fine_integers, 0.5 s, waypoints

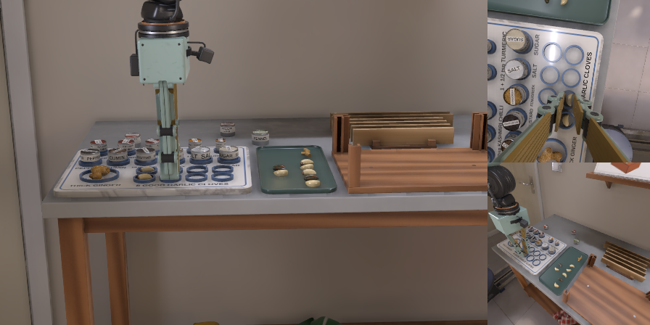R 384 -624 42, 0 0 -100, -100 2 0, 21. Camera -1025 -741 472, 96 -1 -29, -2 -100 -1
38351,-62421,4165,22025,-22359,26,2057

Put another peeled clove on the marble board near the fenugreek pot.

37909,-65154,6043,22028,-22358,29,2054
